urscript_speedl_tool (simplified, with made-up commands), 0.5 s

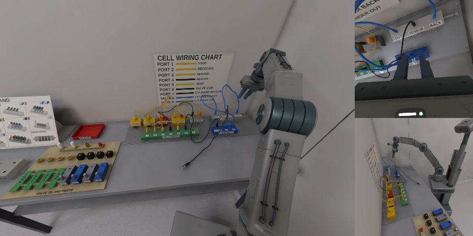R 380 316 621, -10 94 31, 98 14 -12, 22. Base. Head 14 37. Camera 580, 0 61 80, 100 0 0

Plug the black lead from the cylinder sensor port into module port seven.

speedl(in_tool([-0.118, -0.082, -0.093, 0.06, -0.49, 0.40]), a=5)
rq_move(203)
set_base([0.000, 0.000, 0.000])
set_head([0.00, 0.00])
